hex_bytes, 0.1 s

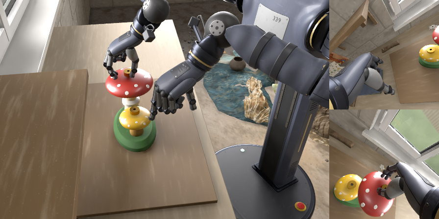R -131 578 870, 0 100 0, -100 0 -2, 34, tips 17 22 124, 24 71 126, 6 72 126, -10 41 67, -21 39 59. L 11 518 621, 0 100 0, 94 0 34, 62, tips 15 7 124, 15 -97 126, 6 -43 74, -10 -40 66, -22 -39 60. Base. Camera 793, -1 64 77, 100 1 0

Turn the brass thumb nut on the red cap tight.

8217D979A800800800AF07F38048088008008008008008008008008008008008008008008008008008005A8800800800800800800800800800800800800800800800800800800
